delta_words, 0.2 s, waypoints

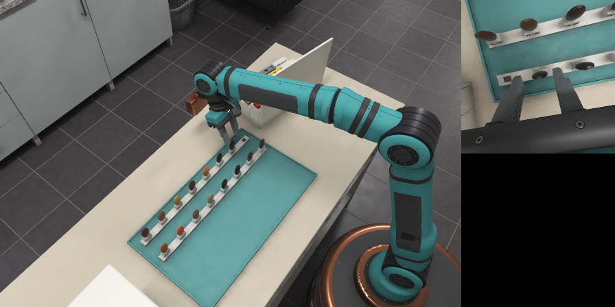R 7 991 779, 27 94 -22, -62 0 -78, 38. Base. Camera 1096, 0 81 58, 100 0 0

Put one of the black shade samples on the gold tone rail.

R down 6 B500500500
